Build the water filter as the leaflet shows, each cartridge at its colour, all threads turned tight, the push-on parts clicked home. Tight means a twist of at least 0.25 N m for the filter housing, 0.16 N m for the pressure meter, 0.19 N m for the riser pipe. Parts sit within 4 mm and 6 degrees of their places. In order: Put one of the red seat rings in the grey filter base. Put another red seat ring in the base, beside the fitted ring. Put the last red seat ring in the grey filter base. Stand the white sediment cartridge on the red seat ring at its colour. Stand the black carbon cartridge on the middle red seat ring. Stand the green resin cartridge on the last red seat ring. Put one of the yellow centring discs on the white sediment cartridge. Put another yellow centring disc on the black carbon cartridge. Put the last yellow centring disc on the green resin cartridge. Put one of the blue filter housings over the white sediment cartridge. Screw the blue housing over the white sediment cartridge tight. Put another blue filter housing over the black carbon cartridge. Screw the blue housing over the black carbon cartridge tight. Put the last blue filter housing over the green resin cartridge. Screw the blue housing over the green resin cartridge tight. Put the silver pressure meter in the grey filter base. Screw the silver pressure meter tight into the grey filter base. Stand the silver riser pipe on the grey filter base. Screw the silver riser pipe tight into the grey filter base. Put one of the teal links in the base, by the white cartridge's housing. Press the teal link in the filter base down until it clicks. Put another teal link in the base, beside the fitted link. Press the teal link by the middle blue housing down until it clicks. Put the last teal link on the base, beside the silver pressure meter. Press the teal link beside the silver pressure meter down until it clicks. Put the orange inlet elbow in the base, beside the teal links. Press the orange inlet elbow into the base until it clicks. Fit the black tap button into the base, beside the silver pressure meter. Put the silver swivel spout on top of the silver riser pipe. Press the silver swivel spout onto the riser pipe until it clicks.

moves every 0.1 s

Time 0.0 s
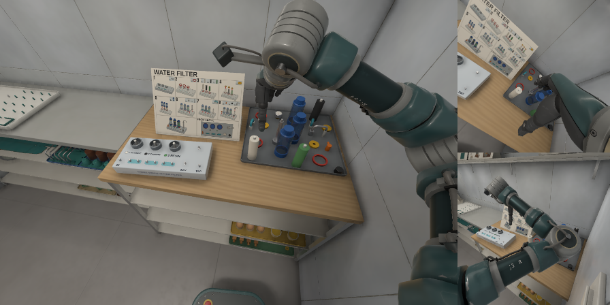C549 R518571347500600499506501600096t515488623i521606624m504606625r487607622l472604602e590554299 E505549

R499499499
R499497499
R499492499e501493499
R498484499e501484499
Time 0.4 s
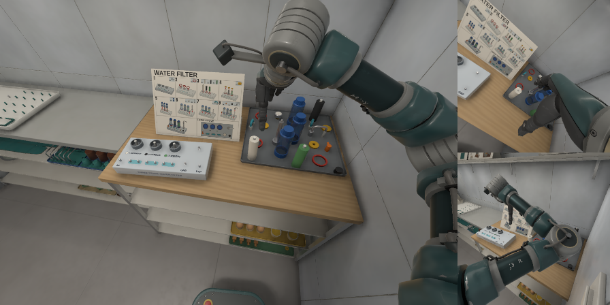C549 R518570347499600499506501600096t515488623i521606624m504606625r487607622l472604602e590555299 E505549

R498476499e501477499
R498471498e500474500
R499469499e500473500
R499471499e500474500
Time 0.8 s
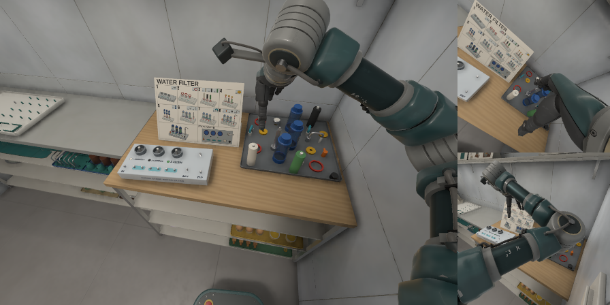C549 R518569347499600499506501600096t515488623i521606624m504606625r487607622l472604602e590555299 E505549

R499474499e500476500
R499476499e501476499
R499476499e501476499
R499479499e502480499
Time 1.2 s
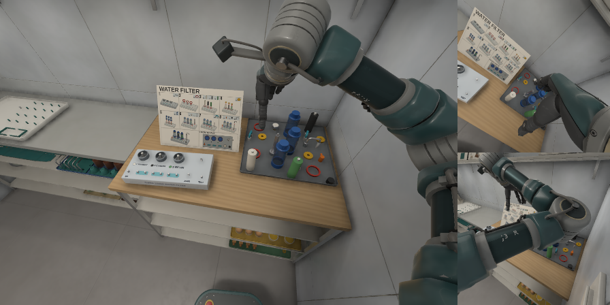C549 R518568347499600499506501600096t515488623i521606624m504606625r487607622l472604602e590553299 E505549

R499484498e502483499
R498490499e502489499
hold
hold
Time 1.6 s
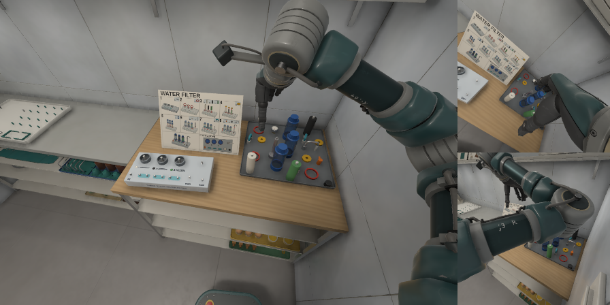C549 R518570347499600499506501600096t515488623i521606624m504606625r487607622l472604602e590553299 E505549

hold
R499499498
hold
hold
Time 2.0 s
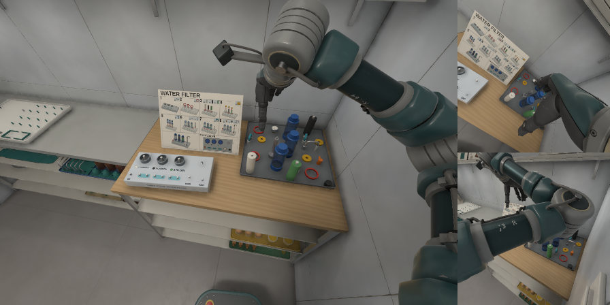C549 R518570347499600499506501600096t515488623i521606624m504606625r487607622l472604602e590553299 E505549

R498500498
R496502497499500502500
R494504496497500504500
R493506494495499506500
R491507491493499508500e503503497
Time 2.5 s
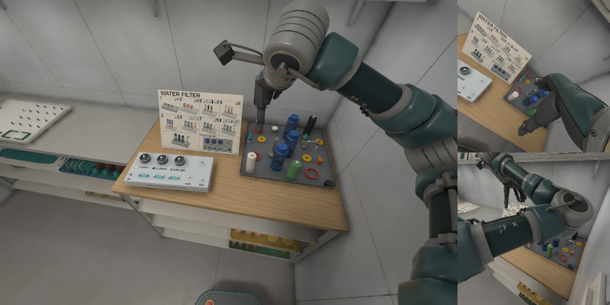C549 R516572345495600496505505600096t515488623i521606624m504606625r487607622l472604602e591555299 E505549

R489509489492499510500e504504496
R487510486490500512500e506508495
R485511484488500514500e505510495
R484509482486501516500e506510494
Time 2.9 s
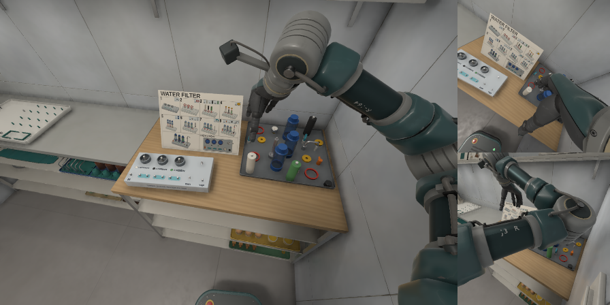C549 R511576340479596482503519598096t515488623i521606624m504606625r487607622l472604602e593558297 E505549

R482508479484501518500e507512493
R480506477482502520500e508514492
R479501475480503522500e507514492
R479497474477504523500e508514491
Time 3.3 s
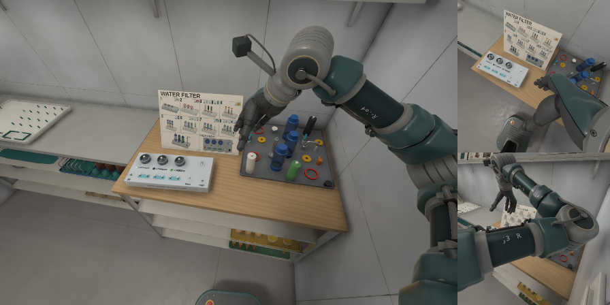C549 R503578330455580461497543590096t515488623i521606624m504606625r487607622l472604602e595563295 E505549

R480492474475505524500e508516490
R481486475473506525500e508517489
R483480476470507526500e508517488
R486474479468508527500e509518486
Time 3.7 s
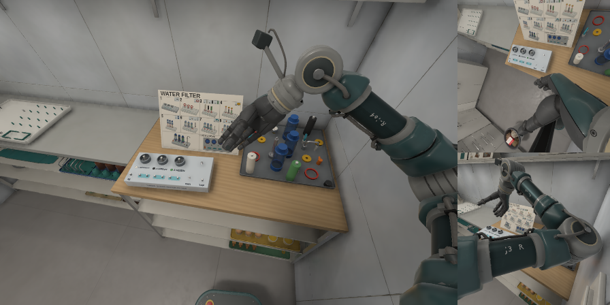C549 R495571319430541442484571569096t515488623i521606624m504606625r487607622l472604602e598569291 E505549

R491469484465510528500e510517484
R500464489463511528500e510517483
R509460495460511528500e510516483
R506497496500500501500 B500500500
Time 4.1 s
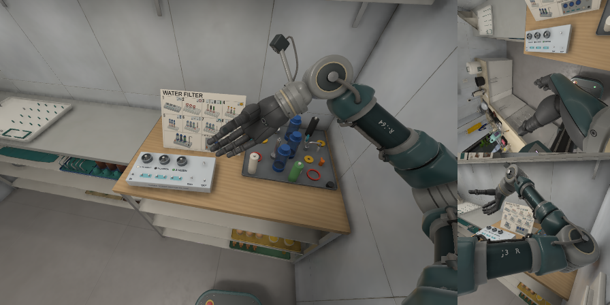C549 R493563315420509440473583549096t515488623i521606624m504606625r487607622l472604602e604573286 E505549

hold
hold
hold
R506500499
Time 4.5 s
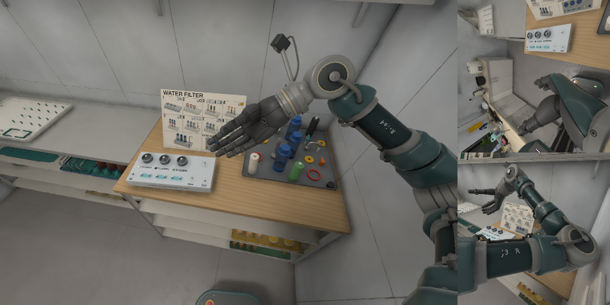C549 R493563314420508440472583549096t515488623i521606624m504606625r487607622l472604602e604573286 E505549

R504499497e494504505 B500500500
R503499497500500500500e491510506
Re489513507
Re489514506
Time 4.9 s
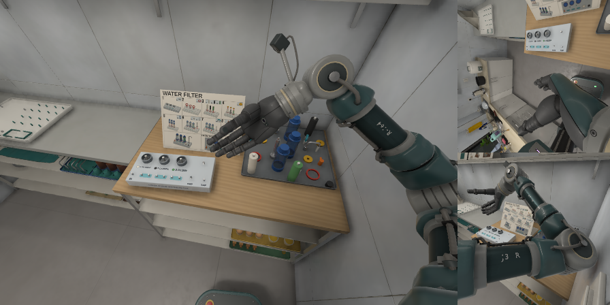C549 R493562315420508440472583549096t515488623i521606624m504606625r487607622l472604602e601576288 E505549

R500501502
R498501501501500499500e499498502 B500500500
hold
hold
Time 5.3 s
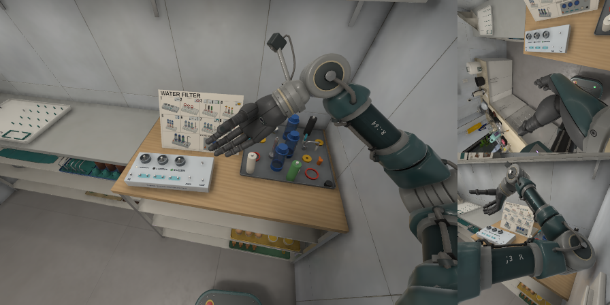C549 R492563315420509440473583549096t515488623i521606624m504606625r487607622l472604602e598576288 E505549

B500501504
B500500513
B500500527
R497500499 B500500543
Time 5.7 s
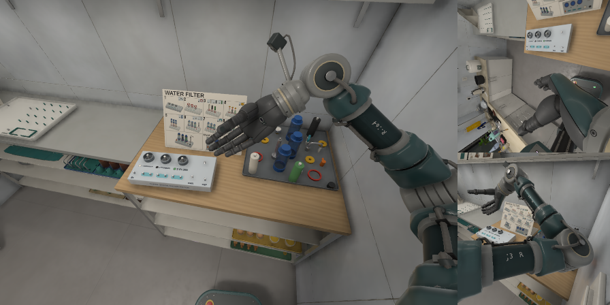C549 R492563315420509440473583549096t515488623i521606624m504606625r487607622l472604602e597576290 E505549

B500500557
B500500568
B500500574
B500500578
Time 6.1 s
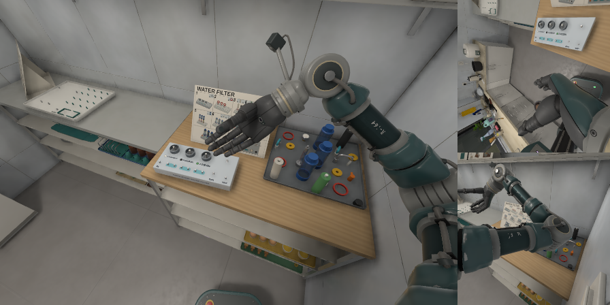C549 R491563315420509440473583549096t515488623i521606624m504606625r487607622l472604602e597576289 E505549

B500500578
B500500576
B500500569
B500500559
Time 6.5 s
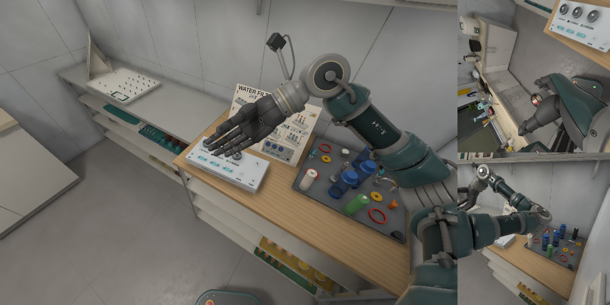C549 R491563315420509440473583549096t515488623i521606624m504606625r487607622l472604602e598576289 E505549

B500500546
B500500532
B500500517
hold
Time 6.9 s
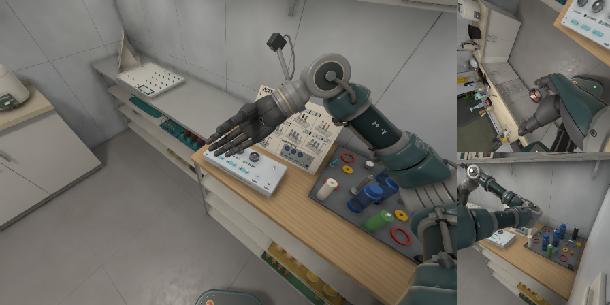C549 R492563315420509440473583549096t515488623i521606624m504606625r487607622l472604602e598576289 E505549

hold
hold
hold
hold
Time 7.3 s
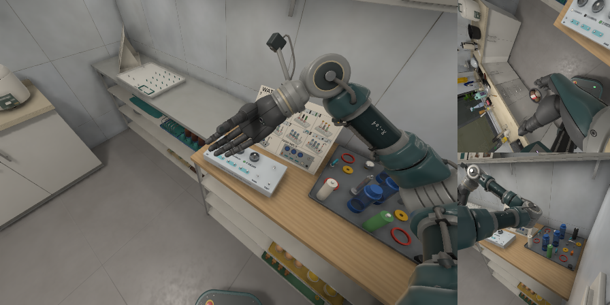C549 R491563315420509440473583549096t515488623i521606624m504606625r487607622l472604602e598576289 E505549

hold
R497499498499500501500
R495497496497499503500
R492495493494499506500
R488492492490499508500
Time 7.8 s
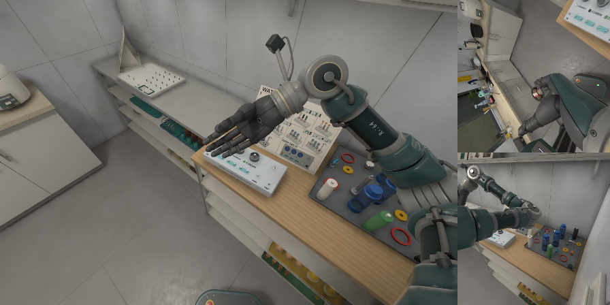C549 R490561314421504439469583546096t515488623i521606624m504606625r487607622l472604602e597578289 E505549

R486489490486498511500
R484485490483498514500
R484481490479498517500
R485477491475498519500
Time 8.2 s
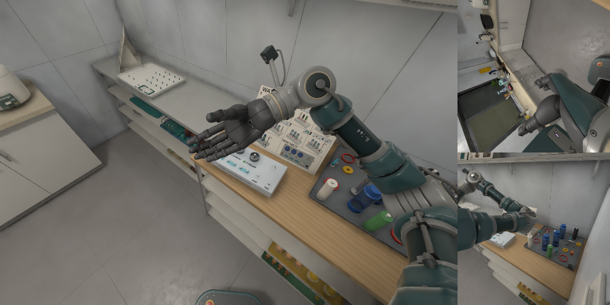C549 R485554311424475440453585525096t515488623i521606624m504606625r487607622l472604602e593585289 E505549

R487474494471497521500e486527497
R490472499467497522500e484529495
R495471505462496523500e481532493
R500472513458495524500e477537489
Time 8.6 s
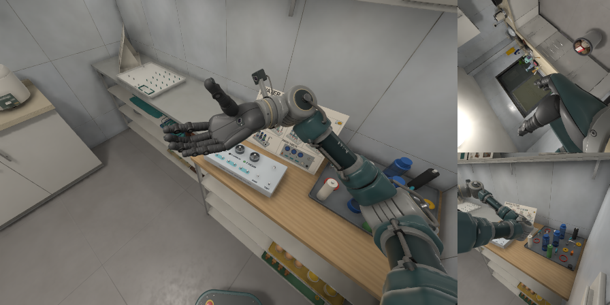C549 R482543310437437455432573492096t515488623i521606624m504606625r487607622l472604602e586596288 E505549

R506474523455495526500e475539486
R513479536449495527500
R523487549442495526500
R532497557439495524500
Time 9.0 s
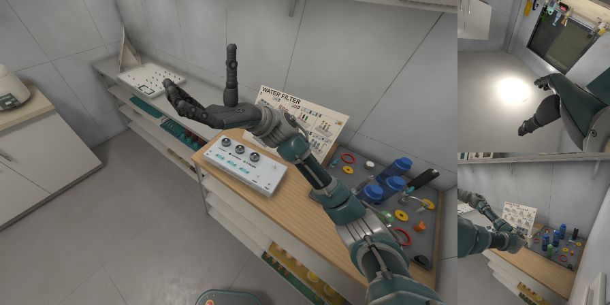C549 R487532324467406506416526452096t515488623i521606624m504606625r487607622l472604602e577611281 E505549

R538511559438493524500e482533469
R540527557438491525500e481532466
R540543552438489527500e480531463
R538557543439487530500
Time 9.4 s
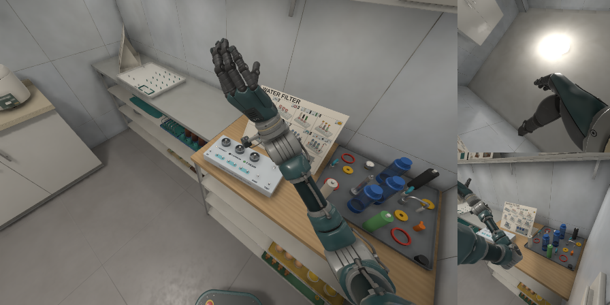C549 R503540351488437577426454451096t515488623i521606624m504606625r487607622l472604602e570624268 E505549

R534569532440486533500
R530574520442486534500
R530570507448489531500
R533558497454494526500e497510468
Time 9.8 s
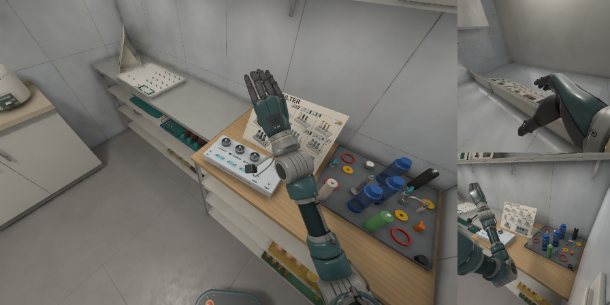C549 R518573364480514597468405507096t515488623i521606624m504606625r487607622l472604602e565632253 E505549

R536548489460498521500e504505473
R538541484463502519500e507502476
R537540479465504518500e508501477
R539540476466507513500e511499479
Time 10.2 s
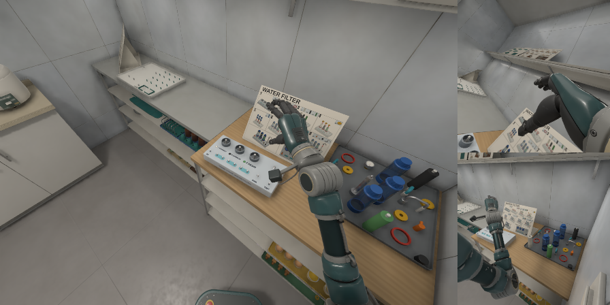C549 R532593358469555578494417556096t515488623i521606624m504606625r487607622l472604602e567633242 E505549

R544544474468508505500e517496480
R549545473470508495500e523492481
R551544470472506490500e526490483
R550537467473504488500e526488485
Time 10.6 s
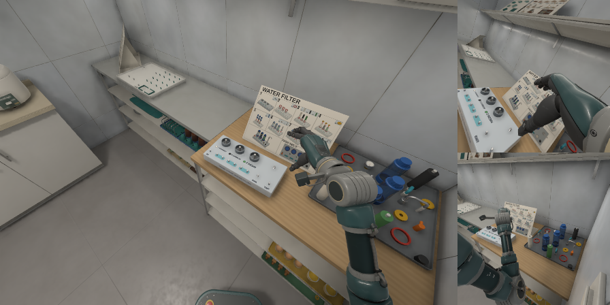C549 R552612347477583551501447585096t515488623i521606624m504606625r487607622l472604602e575631234 E505549

R546530465475503489500e525488486
R541523465478502490500e523487488
R535518466480502491500e521488489
R531512468482501493500e519488491
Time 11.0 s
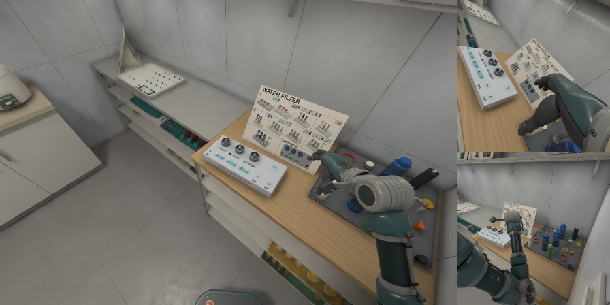C549 R568623334489596527498473596096t515488623i521606624m504606625r487607622l472604602e584626229 E505549

R526508471484501494500e516489493
R521506475487501495500e513491494
R516504480490501496500e510492495
R511502484492500497500e508494496
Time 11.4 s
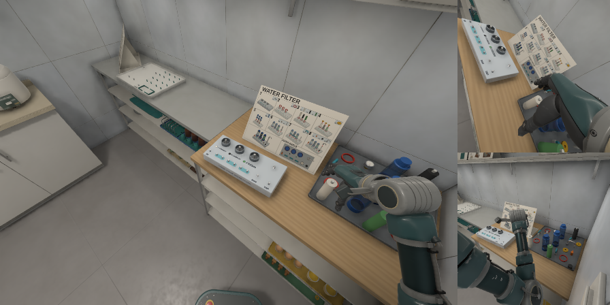C549 R580627322498600505499495600096t515488623i521606624m504606625r487607622l472604602e589623226 E505549

R507500489494500498500
R503499494
hold
R499500499500500499500
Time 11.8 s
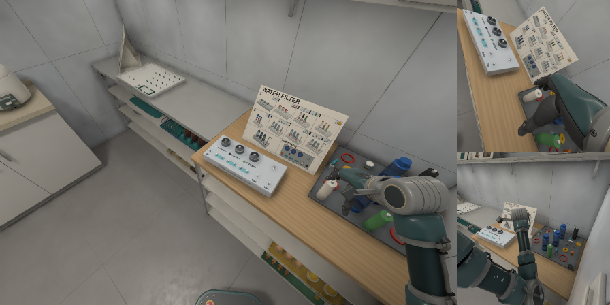C549 R582627319499600500498500600096t515488623i521606624m504606625r487607622l472604602e590622226 E505549

hold
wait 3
R498499499
R498499498
R498499498
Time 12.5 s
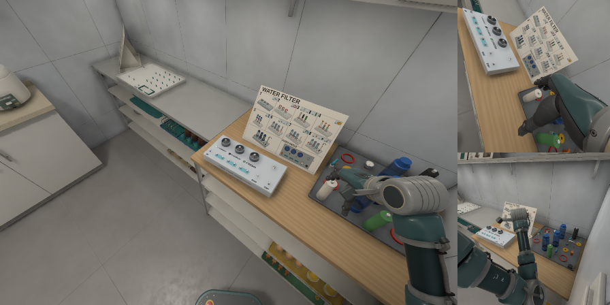C549 R582627318500600500498500600096t515488623i521606624m504606625r487607622l472604602e591621225 E505549

hold
hold
hold
B505496500
B516489500
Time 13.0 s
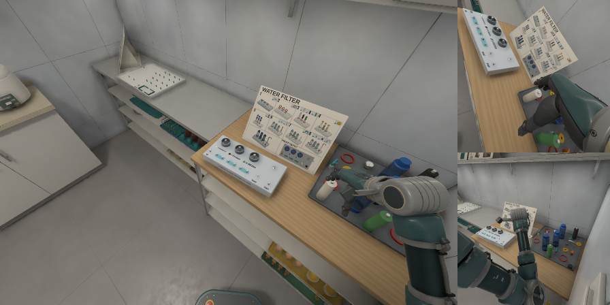C549 R582627319500600500498500600096t515488623i521606624m504606625r487607622l472604602e591622226 E505549

B529479501
B541471501
R501502504 B548466502
B551465501
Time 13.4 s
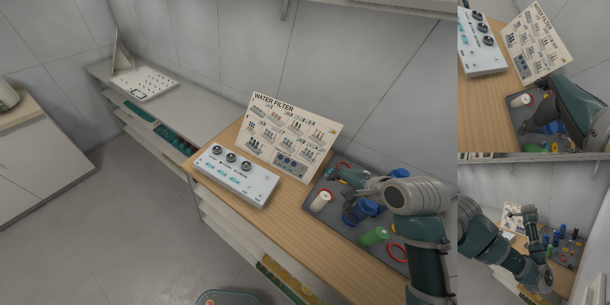C549 R583627319500600500499500600096t515488623i521606624m504606625r487607622l472604602e591622226 E505549

B548467501
B541471501
B530479501
B517488501
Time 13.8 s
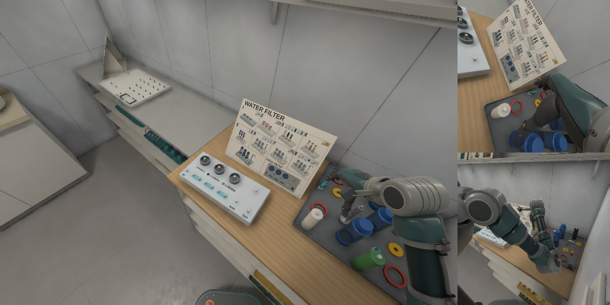C549 R581627317500600500498500600096t515488623i521606624m504606625r487607622l472604602e589621223 E505549

hold
hold
hold
hold
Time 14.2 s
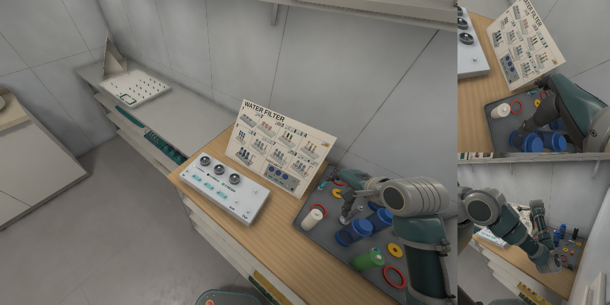C549 R582626318500600500498500600096t515488623i521606624m504606625r487607622l472604602e591622226 E505549

hold
hold
hold
hold
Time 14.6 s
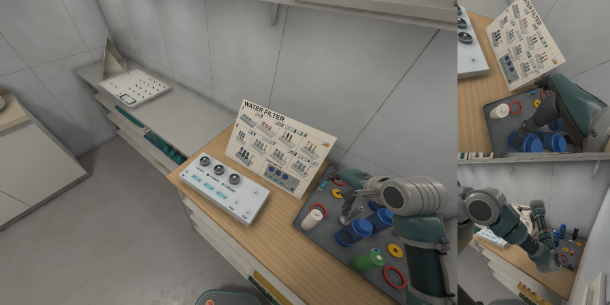C549 R582627318500600500498500600096t515488623i521606624m504606625r487607622l472604602e590621225 E505549

hold
hold
E498500
E481504
E452510
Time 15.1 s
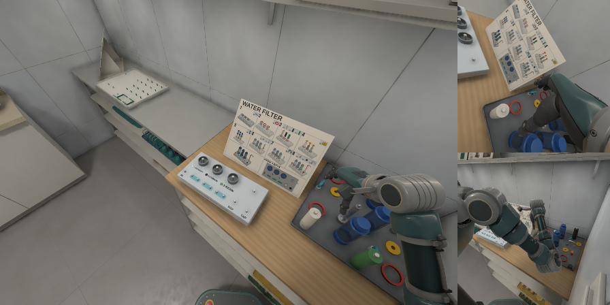C549 R579627321500600500495500600096t515488623i521606624m504606625r487607622l472604602e591621228 E503550

E419517
E398521
E395521
E415517
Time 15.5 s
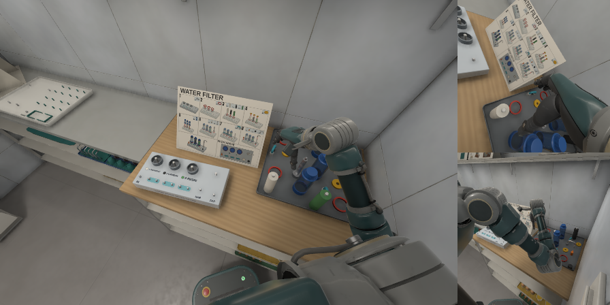C554 R540625345500600500458500591096t515488623i521606624m504606625r487607622l472604602e585620264 E481554

hold
hold
hold
hold
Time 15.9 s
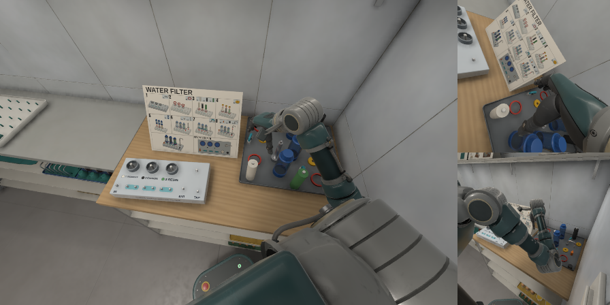C555 R525625350500600500447500585096t515488623i521606624m504606625r487607622l472604602e581620275 E473556

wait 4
Ri501500500r500495501
Rm501500500r500472499l501485506
Ri502500500m502500500r501440477l505454502
Rr502441452l507437478
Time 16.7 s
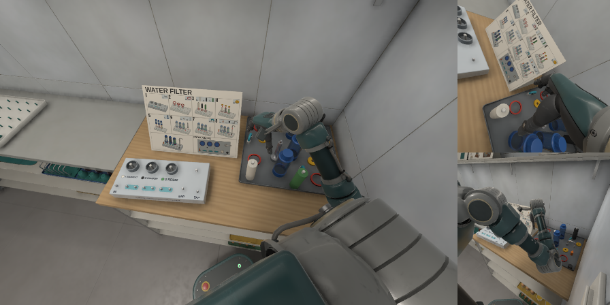C555 R525625350500600500447500585096t515488623i522606624m505606625r485574619l473585609e580620275 E473556

Rr505466448l506453454
Rl504481457
Rr500500489l500500479
Rr500501497l501500496
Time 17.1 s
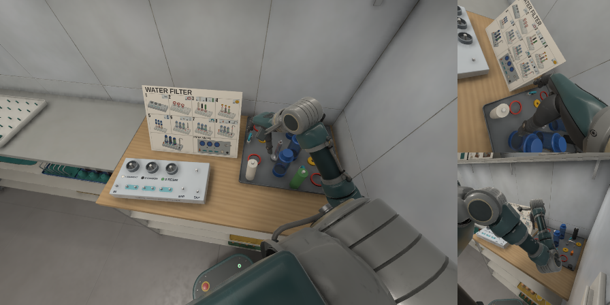C555 R525625350500600500447500585096t515488623i523606624m506606625r490540568l478538562e580620275 E473556

R500500500t500504501i501493501m500496500l501501498
R500501502t500510501i501487501m500490500
R500507505500502500500t500511501i500487501m500488500
R501521510500507500500t500508500i500495500m500488500l500500499
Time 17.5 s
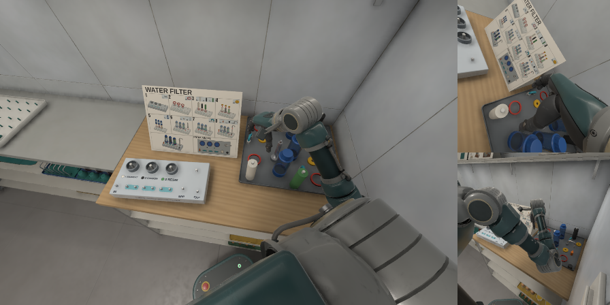C555 R525626351500600500447500585084t515497624i524593626m506597625r490541566l479539560e580620276 E473556

R502535515500513500500t500505500i500497500m500495500
R502544517501519500500i500499500m500499500
R501548517501521500500t500513501i500493500m500496500r500500498l500500498
R499552515501518500500t500503500i500499500m500499500r500500499l500500499
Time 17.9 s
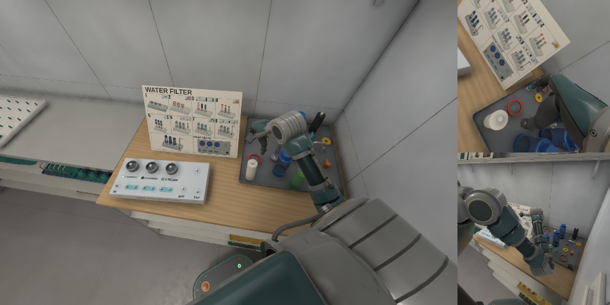C555 R525642358500600500468500595072t515503625i524590626m506592625r490541566l479539559e573625271 E473556

R499554512501513500500t500499500l500500501
R500555508t500495500r500500501l500500501
R500549504
R500538501
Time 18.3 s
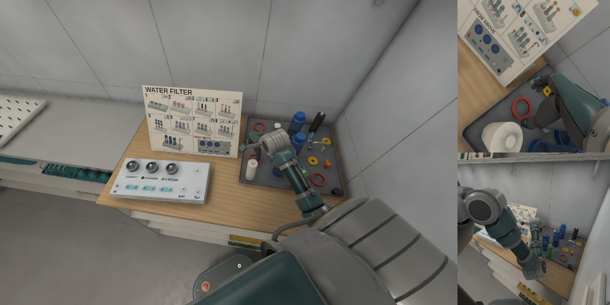C555 R525661362500600500479500598072t515503625i524590626m506591625r490540566l479539560e567629266 E473556

R500524499
R500511498
hold
hold
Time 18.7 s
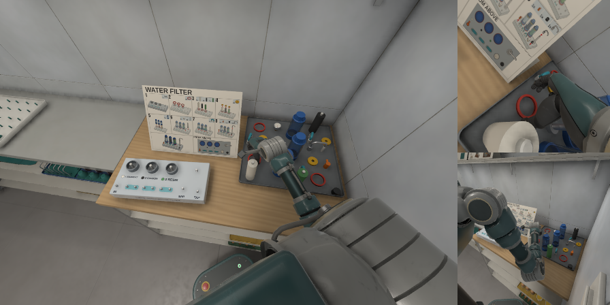C555 R525670362500600500479500598073t515503625i524590626m506591625r490540566l479539560e566630264 E473556

hold
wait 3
R502503499
R504506498
R505510498
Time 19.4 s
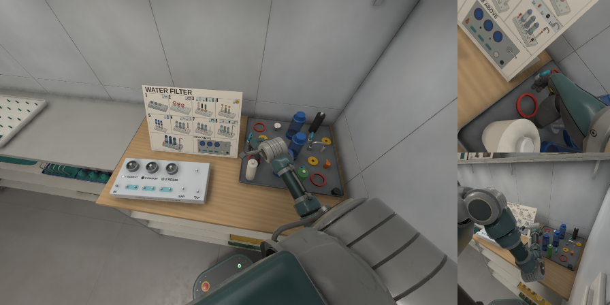C555 R526672362500600500479500598073t515503625i524590626m506591625r490540566l479539560e566630264 E473556

R502512498
R500513499
R499511498
R500506499
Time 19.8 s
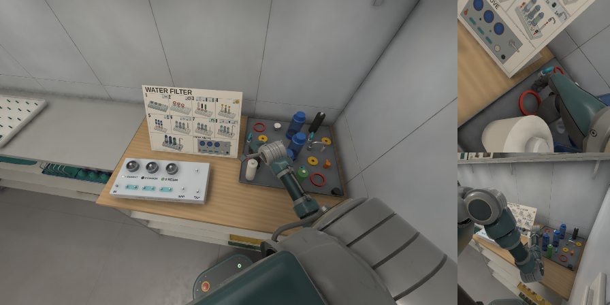C555 R527676362500600500479499598073t515503625i524590626m506591625r490540566l479539560e566630263 E473556

hold
Rt500503500i500498500m500497500
Rt500510500i499495500m500494500r500500497l500500498
Rt500517500i499492500m500491499l501500497
Rt500515500i500493500r500500497
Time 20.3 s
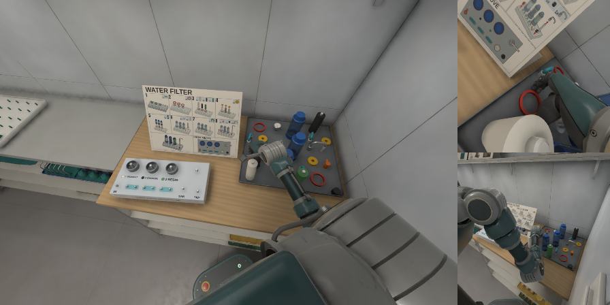C555 R527676363500600500479500598063t515507625i523585626m506585625r490540564l479539558e566630263 E473556

R499502499500500500500t500512499i500494499m500494499r500500497l501501497
R499502499t500507499i500496500
Rt501508499i500496500m500495500r500500497l500500498
Rt501509499i500495500m500495500r500500497l500500498
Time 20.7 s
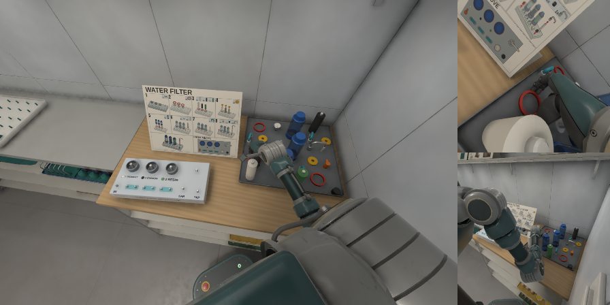C555 R527676362500600500479500598057t515510624i523582625m506583625r490540561l479540555e566630263 E473556

Rt501510500l500500498
Rm500495500r500501497l500501498
hold
R499497499
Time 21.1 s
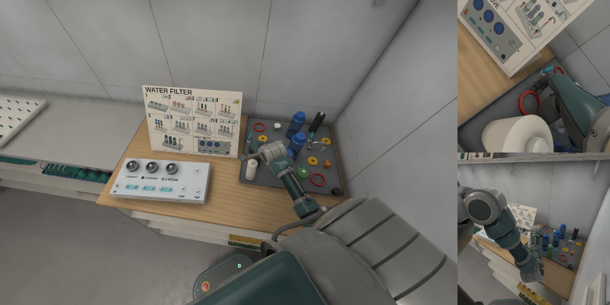C555 R527676363500600500479500598057t515510625i524582625m506582625r491541558l479541553e566630263 E473556

R499488499t501510499r499501499l500501498
R498473499500497501500
R497457499500494500500
R490449499500491500500r500501499
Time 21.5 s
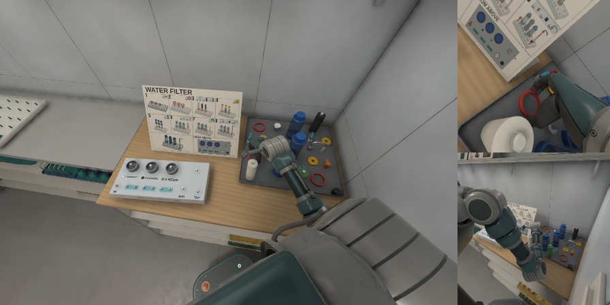C555 R526667362499600500475500597057t515510624i524582625m506582625r490542556l478542551e569629265 E473556

R477450500500488500500
R463458501500486500500
R454469501500485500500
R447479501500485500500
